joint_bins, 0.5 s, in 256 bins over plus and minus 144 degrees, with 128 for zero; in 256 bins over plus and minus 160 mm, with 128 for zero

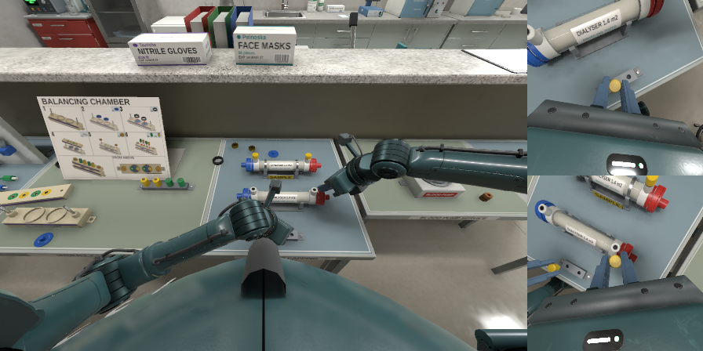R joints 85 60 -105 118 63 -48 -151, 462 -181 137, 39 31 -87, 63 -78 1, 20. L joints 29 16 -65 117 18 -86 -146, 368 -41 77, 40 -32 -86, -63 -78 0, 20. Torso joints 427. Base. Head 0 48. Camera 108 0 573, 67 0 -74, 0 -100 0

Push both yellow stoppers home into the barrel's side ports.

128 128 128 128 128 128 128 0 134 132 140 129 138 123 125 1 128 128 128 128 128 128
